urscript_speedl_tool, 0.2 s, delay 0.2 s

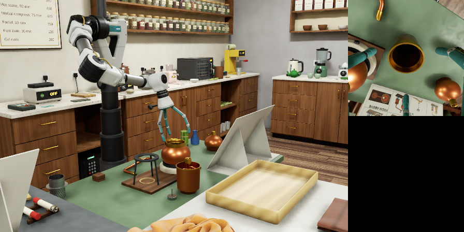R -6 450 1709, 26 97 -6, 65 -13 75, 143, tips 0 -78 199, 67 38 199, -68 39 200. Base. Camera 1292, 0 20 98, 100 1 0

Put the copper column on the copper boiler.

speedl(in_tool([0.012, -0.006, 0.054, 0.00, 0.00, 0.00]), a=5)
rq_move(56)
set_thumb([0.000, 0.035, 0.000])
set_index([-0.031, -0.015, 0.000])
set_middle([0.020, -0.010, -0.005])
set_base([0.000, 0.000, 0.00])
